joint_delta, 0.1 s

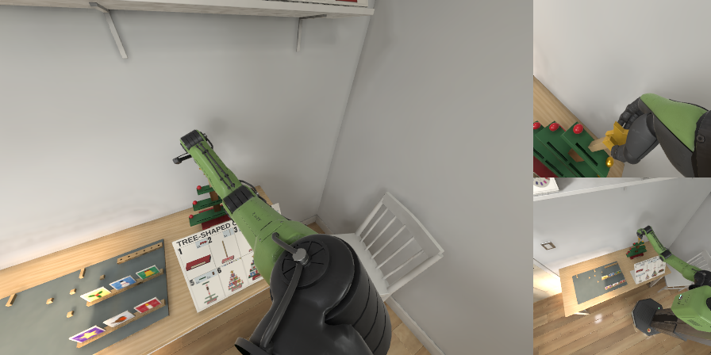R joints 53 30 58 -79 6, 655 -509 345, -11 -21 -97, 87 -50 1, 30, tips 15 25 124, 24 70 125, 6 69 125, -10 40 66. Torso joints 835. Base. Head -60 39. Camera 93 -75 822, 39 -68 -63, -87 -50 0

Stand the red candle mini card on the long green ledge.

R508499504490493501t500500500i500500500m500500500r500500500 B500500500 E500500
